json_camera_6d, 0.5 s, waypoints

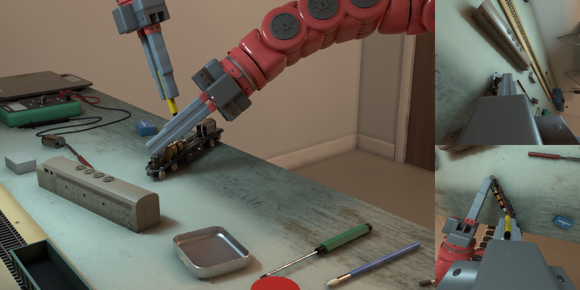R -74 -81 821, 29 94 18, -51 -1 86, 10. L -84 0 752, -76 65 -7, -64 -76 -14, 0. Camera 1140, -3 -95 -32
{"right": {"position": [-0.074, -0.081, 0.821], "rotation": [-0.813, 0.342, -0.472, -0.506, -0.013, 0.863], "gripper": 0.010}, "left": {"position": [-0.084, 0.000, 0.752], "rotation": [0.142, 0.061, -0.988, -0.635, -0.760, -0.138], "gripper": 0.000}}

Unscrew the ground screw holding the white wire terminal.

{"right": {"position": [-0.072, -0.079, 0.820], "rotation": [-0.813, 0.342, -0.472, -0.506, -0.013, 0.862], "gripper": 0.001}, "left": {"position": [-0.084, 0.002, 0.753], "rotation": [0.142, 0.061, -0.988, -0.638, -0.757, -0.138], "gripper": 0.000}}
